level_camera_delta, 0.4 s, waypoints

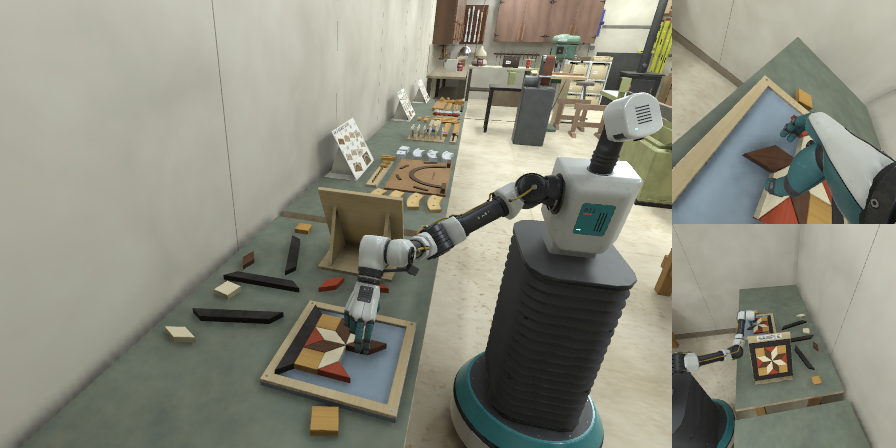R 87 693 785, -1 100 0, -30 0 -95, 67, tips 15 5 125, 23 88 126, 6 88 125, -10 40 66, -22 39 59. Base. Camera 745, 1 43 90, 100 -1 0

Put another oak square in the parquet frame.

R497335502500500500499t500501500i500501500m500500500r500500500l500500499 B500500500
